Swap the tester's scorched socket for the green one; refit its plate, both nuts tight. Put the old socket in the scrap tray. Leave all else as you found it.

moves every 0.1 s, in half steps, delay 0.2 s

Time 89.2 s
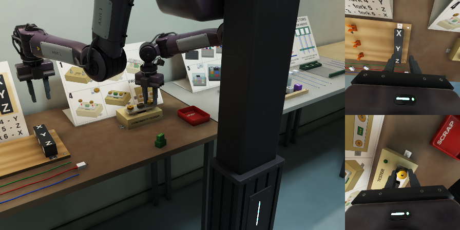C526 R475638547500600500591500458025e550557511 L385610495500600500584500555036e456559440

R504500499500410500500
R504500499500394500500
R504500499500390500500
R504500499500390500500
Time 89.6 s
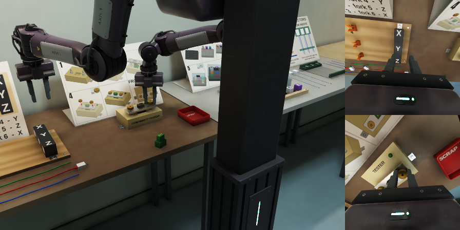C526 R475638547500600500599500515024e550554517 L385610495500600500584500555036e456559440

R504500499500390500500
R504500499500390500500e482468544
R506500499500392500500
R506500499500392500500
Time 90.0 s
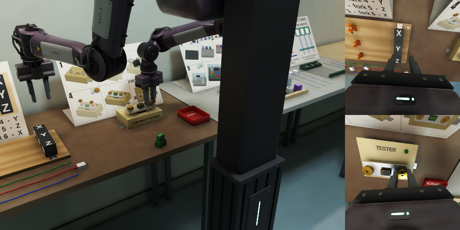C526 R474638547500600500555500584024e547548526 L385610495500600500584500555036e456560440

R506500499500392500500
R506500499500392500500
R506500499500390500500
R506500500502390500500
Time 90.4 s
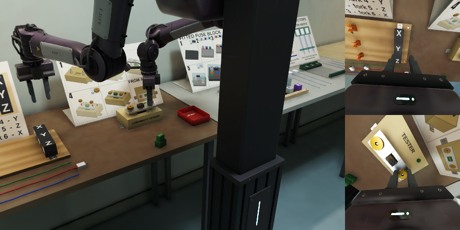C526 R474638547500600500475500597024e545543532 L385610495500600500584500555036e456560440

R506500500502392500500
R504500501502392500500
R504500501500390500500
R504500501500390500500
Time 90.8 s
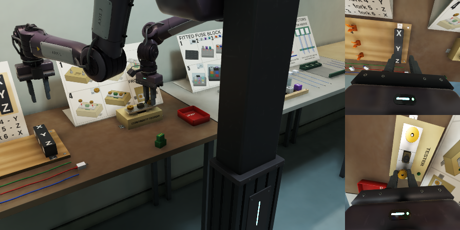C526 R475637547500600500412500547024e543538536 L385610495500600500584500555036e456560440

R504500501500392500500
R504500501502392500500
R504500501500392502500
R504500501500390502500
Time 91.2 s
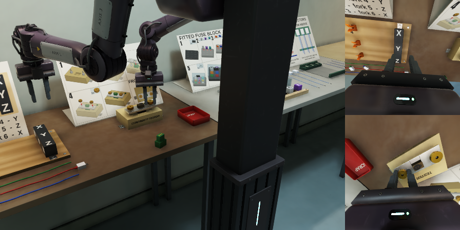C526 R475637547501600500406500466024e540532540 L385610495500600500584500555036e456560440

R502500501500390502500
R502500500500390502500
R502500500500390502500
R502500500500392502500
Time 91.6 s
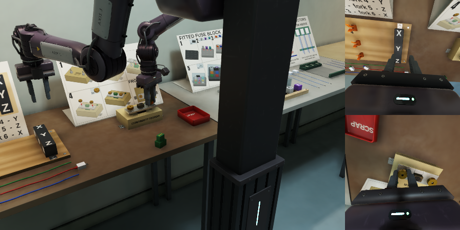C526 R475637547500600500463500407024e537527542 L385610495500600500584500555036e456560440

R502500500500400500500
R504500499500436500500
hold
hold
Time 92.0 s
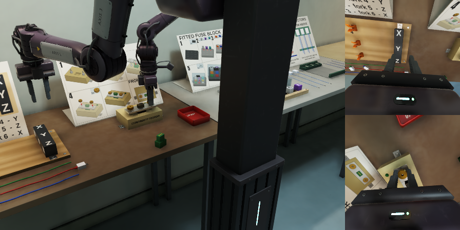C526 R475637547500600500530500404024e533522543 L385610495500600500584500555036e456560440

hold
R504498499500500500500
hold
hold
hold
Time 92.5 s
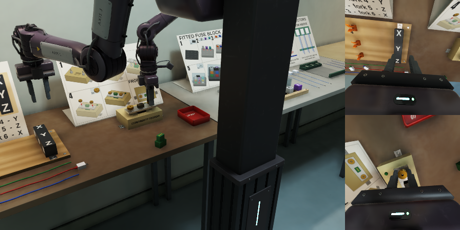C526 R475637547500600500532500405024e533521543 L385610495500600500584500555036e456560440

R504498499500504500510
R502500500500506500509
R502500500500510500500
R502500500500520500500
R501500496500556502500
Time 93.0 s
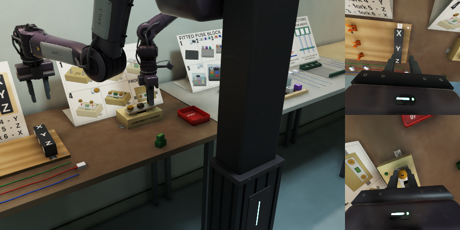C526 R475637547500600500529500404024e533522543 L385610495500600500584500555036e456560440

R501498496500592502500
R501498498500606500500
R501498498500610500500
R501498498500610500500
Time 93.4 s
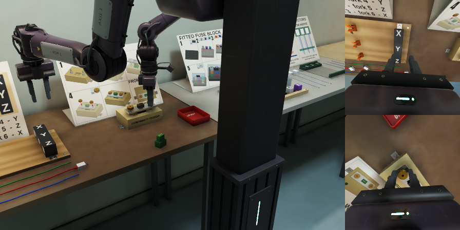C526 R475638547500600500479500402033e537526542 L385610496500600500584500555036e456560440

R501498498500608500500
R502498500502608500500
R502498500502610500500
R504498499500610500500
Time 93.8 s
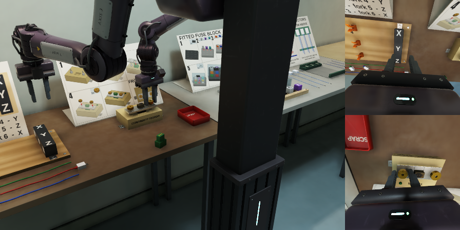C526 R475637547500600500414500449033e540532540 L385610495500600500584500555036e456560440

R504500499500608500500
R504500499500608500500
R501498498500608500500
R502498500500610500500
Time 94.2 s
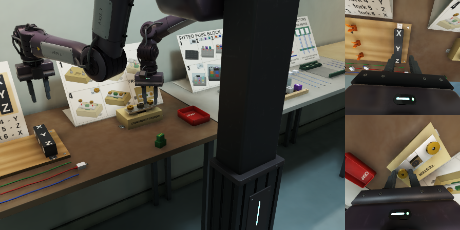C526 R475638547500600500405500530033e543538536 L385610495500600500584500555036e456560440

R502498500500610500500
R504498499502608500500
R503498497502608500500
R501500498500610500500
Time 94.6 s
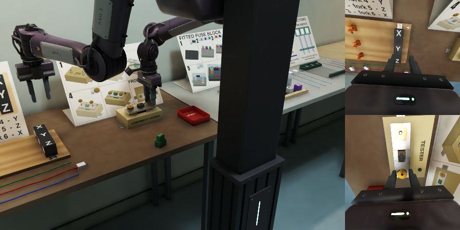C526 R475637547500600500459500591033e545543532 L385610495500600500584500555036e456560440

R502500500500610502500
R502498500500608502500
R504498499500608500500
R504498499500608500500
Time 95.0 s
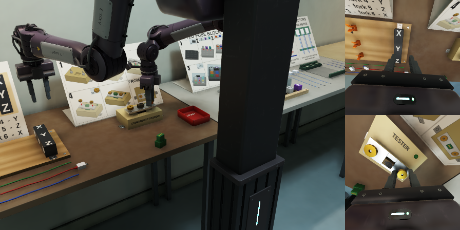C526 R475638547500600500540500592033e548549526 L385610495500600500584500555036e456560440

R501498498500608500500e502518468
R501498498500608500500
R502498500502608500500
R502498500502608500500
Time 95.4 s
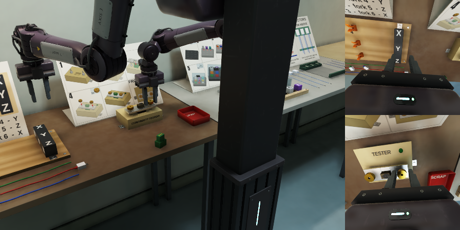C526 R475637547500600499595500532033e549554518 L385610495500600500584500555036e456559440

R502498500500602500500
R504500499500562502500
R504500499502520501500
hold
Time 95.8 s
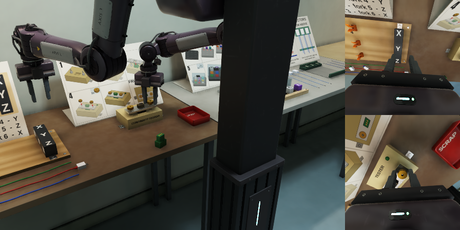C526 R475637547500600499590499457033e550557509 L385610495500600500584500555036e456560440

hold
R502498500500496500482
R502498500500494500500
R502498500500492500500
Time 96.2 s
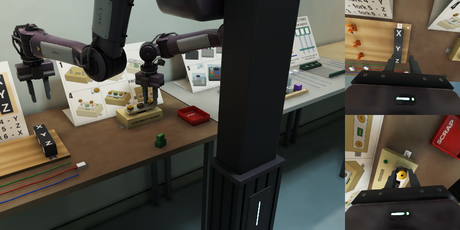C526 R475638547500600500589500454033e551558509 L385610496500600500584500555036e456559440

R502498500500482500500
R504498499500446500500e493488529
R503498497500408500500
R503498497500392500500
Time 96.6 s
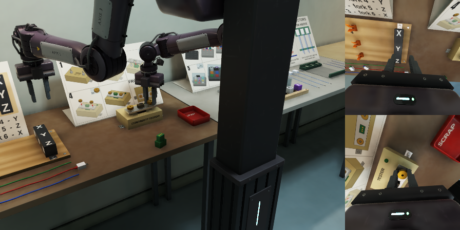C526 R475638547500600500594500467025e550556512 L385610495500600500584500555036e456560440

R503498497500390500500
R503498497500392500500
R504498499500392500500
R506498499500390500500
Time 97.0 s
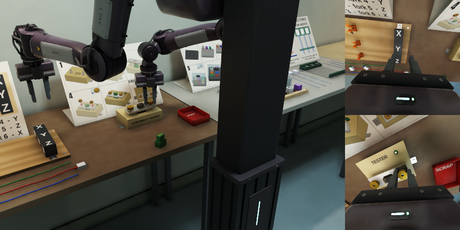C526 R474638547500600500589500545025e549552521 L385610496500600500584500555036e456560440

R506498499500392500500
R506498499500392500500
R506498499500392500500e482468534
R506498499500392500500
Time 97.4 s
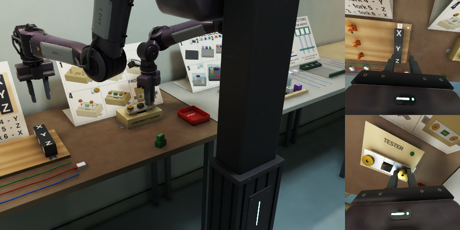C526 R474637547500600500527500596025e547546528 L385610495500600500584500555036e456560440

R506498500500392500500
R506498500500390500500
R506498500500390500500
R506498500500392500500
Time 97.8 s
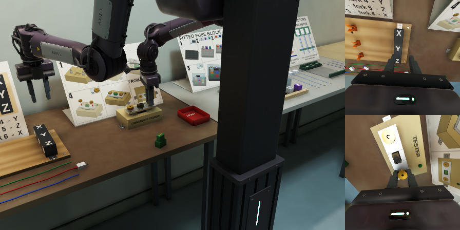C526 R474637547500600500446500584025e544540534 L385610495500600500584500555036e456560440

R504498501502392500500
R504498501502392500500
R505498503500390500500
R504498501500390500500
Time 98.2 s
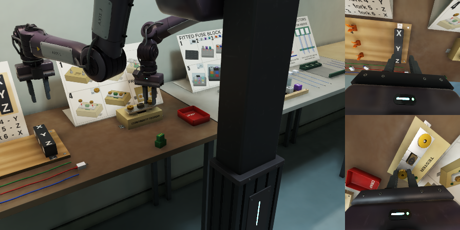C526 R475637547500600500401500517025e542535538 L385610495500600500584500555036e456560440

R504498501502392501500
R502498501500392502500
R502498501500390500500
R502498501500390502500
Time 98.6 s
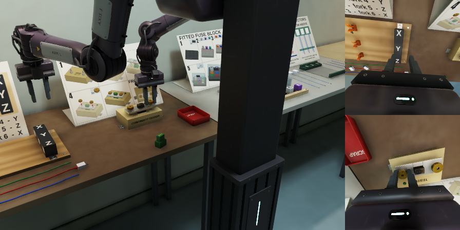C526 R475637547500600500421500439025e539530541 L385610495500600500584500555036e456560440

R502498501500392502500
R502498500500392500500
R502498500500398500500
R502498500500436502500
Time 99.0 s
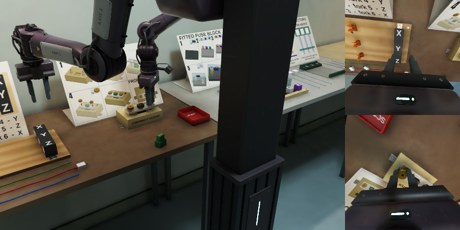C526 R475637547501600500492500400025e535524543 L385610495500600500584500555036e456560440

hold
hold
R502498500500500500500
hold
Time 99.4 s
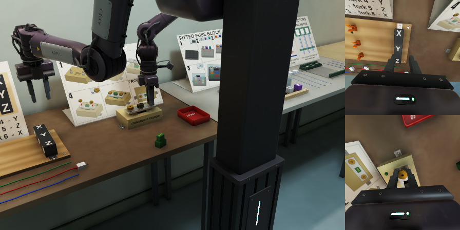C526 R475637547500600500531500405025e534522543 L385610495500600500584500555036e456560440

hold
R502498500500504500510
R502498500500506500508
R502498500500510500500
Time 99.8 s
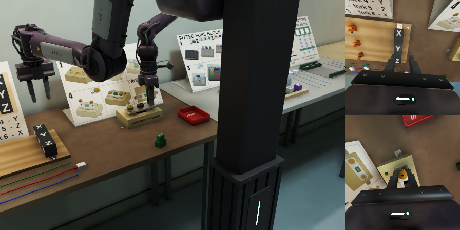C526 R475637547501600500531500405025e533522543 L385610495500600500584500555036e456560440

R502498500500520500500
R502498500500556500500
R499498496500592502500
R501498496500608502500
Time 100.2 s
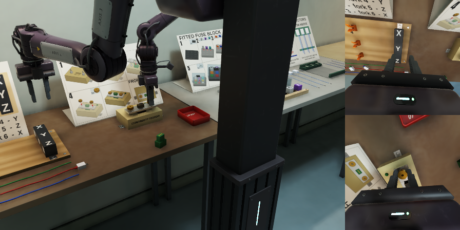C526 R475637548501600500518500402033e535523543 L385610495500600500584500555036e456560440

R503498497500610500500
R504500499500608500500
R502500500500608500500
R502498500500610500500
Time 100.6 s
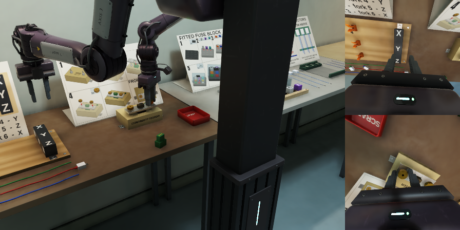C526 R475637547500600500441500419033e539529541 L385610495500600500584500555036e456560440

R502498500500610500500
R504498499500608500500
R503498497502608500500
R501498498502610500500
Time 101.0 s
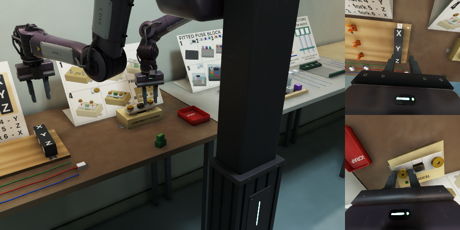C526 R475637547500600500401500489033e542535538 L385610495500600500584500555036e456560440

R501498498500610500500
R502500500500608500500
R502500500500608500500
R504498499500610500500
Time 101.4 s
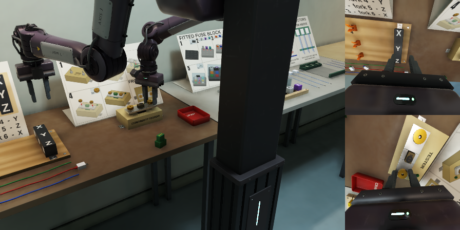C526 R475637547500600500425500566033e544540534 L385610495500600500584500555036e456560440

R504498499500610500500
R504498499502608500500e503518481
R501498498502608500500
R500498498500608502500
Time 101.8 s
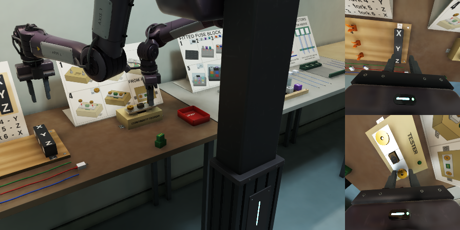C526 R475637547501600500499500600033e546545530 L385610495500600500584500555036e456560440

R501498498500608502500
R504498501500610500500
R504498499500610500500
R501500498500608500500
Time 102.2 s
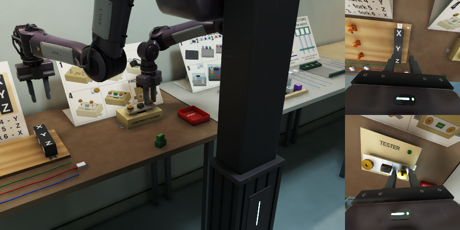C526 R475637547500600500573500568033e549551522 L385610495500600500584500555036e456560440

R502500500500608500500
R502498500502608500500
R504498499502600500500e502512468
R504498499500562500500
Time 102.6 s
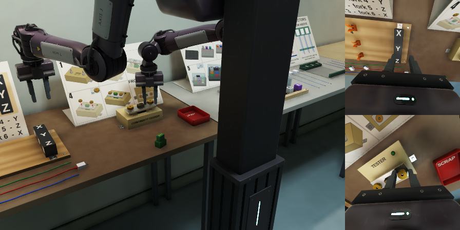C526 R475637547500600499600499491033e550556512 L385610495500600500584500555036e456560440

R502498500500520502500
hold
hold
R504500499502498500482
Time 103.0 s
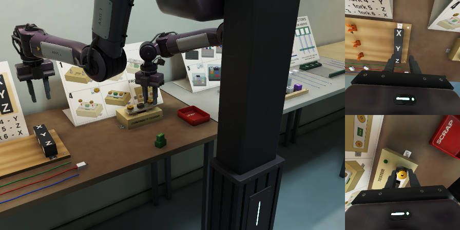C526 R475637547500600500589500454033e550557510 L385610495500600500584500555036e456560440

R504498499500496500500
R502498500500490500500
R502498500500480500500
R504500499500446500500
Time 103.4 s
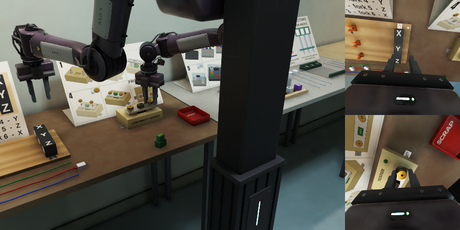C526 R475637547500600500590500456025e550557510 L385610495500600500584500555036e456560440

R504500499500410500500
R503500497500394500500
R503500497500390500500e488472551
R503500497500390500500
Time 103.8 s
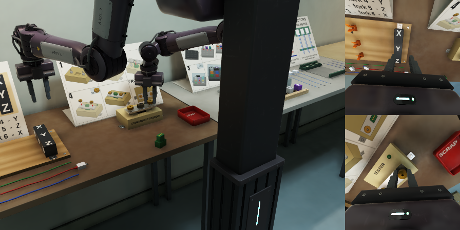C526 R475637547500600500600500504024e550554516 L385610495500600500584500555036e456560440

R506500499500390500500
R506500499500390500500
R506500499500392500500
R506500499500392500500
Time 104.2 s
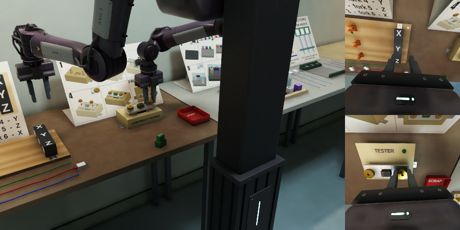C526 R474637547500600500563500578024e548548526 L385610495500600500584500555036e456560440

R506500499500392500500
R506500500500392500500
R506500500500390500500
R506500500500390500500
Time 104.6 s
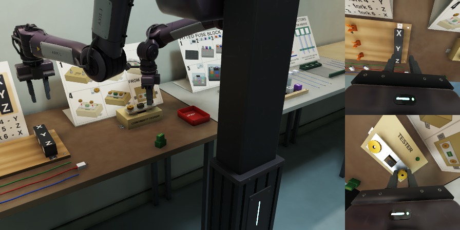C526 R474637547500600500486500599024e545543532 L385610495500600500584500555036e456560440

R506500500500392500500
R506500500502392500500
R507500502502390500500
R505500503500390500500
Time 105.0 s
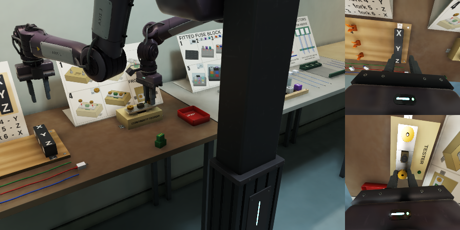C526 R474637547500600500417500556024e543538536 L385610495500600500584500555036e456560440

R505500503500392500500
R505500503502392500500
R505500503502392501500
R502500501500392502500
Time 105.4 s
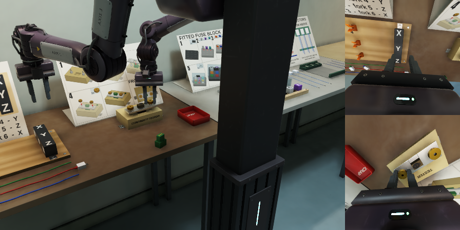C526 R475637547500600499403500476024e540532540 L385610495500600500584500555036e456560440

R502500501500390500500
R502500501500390500500
R502500501500392502500
R502500501500390502500
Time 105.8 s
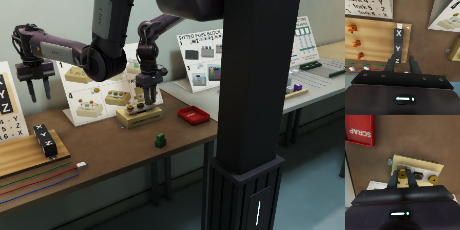C526 R475637547501600500453500412024e537527542 L385610495500600500584500555036e456560440

R502500500500398500500
R502500500500438500500
R502500500500478500500
hold
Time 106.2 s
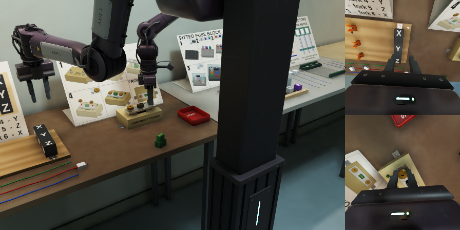C526 R475637547501600500527500404024e534522543 L385610495500600500584500555036e456560440

hold
R502500500500504502510
R502500500500506502509
R502500500500510500500
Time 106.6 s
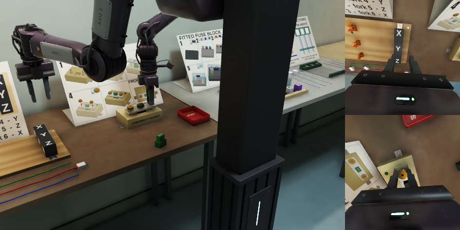C526 R475637547501600500531500405024e534522544 L385610495500600500584500555036e456560440

R502500500500520500500
R501500498500554500500
R499498496500590502500
R501498498500608502500
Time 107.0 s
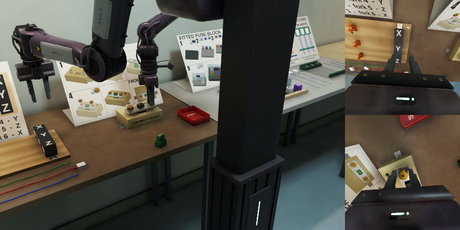C526 R475637548501600500518500402033e535523543 L385610496500600500584500555036e456560440

R501498498500610500500
R501498498500610500500
R501498498502610500500
R504498499500608500500
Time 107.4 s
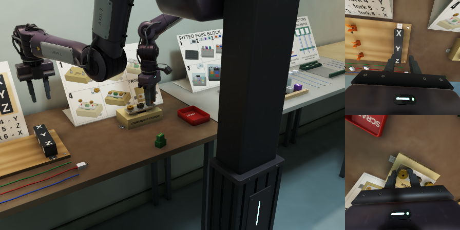C526 R475637547500600500442500419033e539529541 L385610495500600500584500555036e456560440

R504498499500608500500
R504500501500610500500
R501500498500610500500
R501498498500608500500e500516485
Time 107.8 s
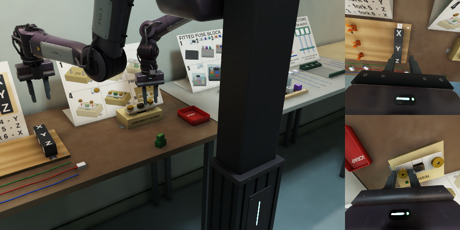C526 R475637547500600500401500489033e542535538 L385610495500600500584500555036e456560440

R501498498500608500500
R502498500500608500500
R504498499500610500500
R504498499502610500500
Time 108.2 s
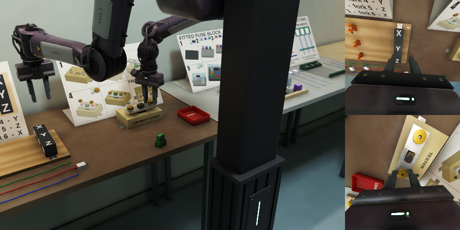C526 R475637547500600500425500566033e544540535 L385610495500600500584500555036e456559440

R502498500502608500500
R501498498500608500500
R502500500500608500500
R502500500500608500500
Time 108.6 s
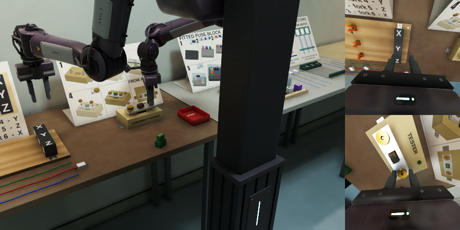C526 R475637547500600500499500600033e546545530 L385610495500600500584500555036e456559440

R501498498500610500500
R504498499500610500500
R504498499502608500500
R502498500502608501500
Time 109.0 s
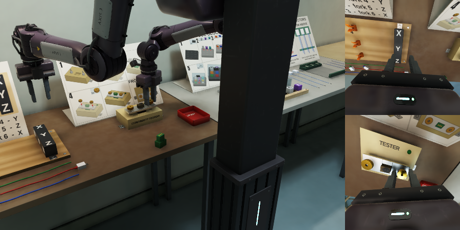C526 R475637547501600500574500568033e548551522 L385610495500600500584500555036e456559440

R502498500500608502500e506520466
R504498499500608500500
R504500499502600500500
R503500497500562500500
